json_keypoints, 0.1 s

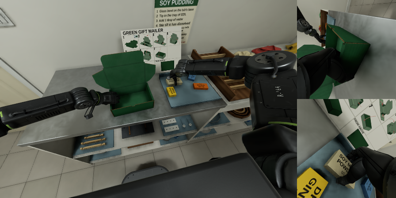R 632 -302 30, 0 -18 -98, 100 0 0, 56, tips 12 3 105, 17 71 105, 3 71 105, -10 71 102, -23 70 92. L 527 113 41, 56 11 -82, -2 99 11, 30, tips 12 -17 104, 17 -63 105, 0 -57 105, -11 -56 102, -23 -59 92. Base. Head -12 52. Camera 128 -16 533, 60 -13 -79, -21 -98 0
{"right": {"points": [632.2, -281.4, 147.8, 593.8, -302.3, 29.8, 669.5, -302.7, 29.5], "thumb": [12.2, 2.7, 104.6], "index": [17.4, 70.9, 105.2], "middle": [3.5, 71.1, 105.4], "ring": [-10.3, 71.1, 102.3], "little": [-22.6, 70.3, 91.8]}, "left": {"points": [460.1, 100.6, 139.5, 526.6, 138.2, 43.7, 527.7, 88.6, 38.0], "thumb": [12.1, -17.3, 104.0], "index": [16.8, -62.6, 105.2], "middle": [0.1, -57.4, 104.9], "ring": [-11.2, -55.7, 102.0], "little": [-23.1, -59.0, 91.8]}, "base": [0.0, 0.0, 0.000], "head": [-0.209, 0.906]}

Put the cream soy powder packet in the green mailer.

{"right": {"points": [631.8, -281.7, 146.0, 601.5, -302.6, 28.0, 661.0, -302.9, 27.8], "thumb": [13.2, 19.6, 104.1], "index": [17.4, 65.5, 105.2], "middle": [3.5, 69.8, 105.4], "ring": [-10.4, 69.8, 102.3], "little": [-22.7, 69.8, 91.3]}, "left": {"points": [469.7, 114.1, 188.5, 516.7, 148.8, 79.4, 523.0, 89.1, 79.7], "thumb": [12.8, -13.1, 104.0], "index": [17.8, -65.6, 105.1], "middle": [2.2, -65.2, 104.9], "ring": [-11.3, -64.9, 102.1], "little": [-23.1, -67.1, 91.7]}}
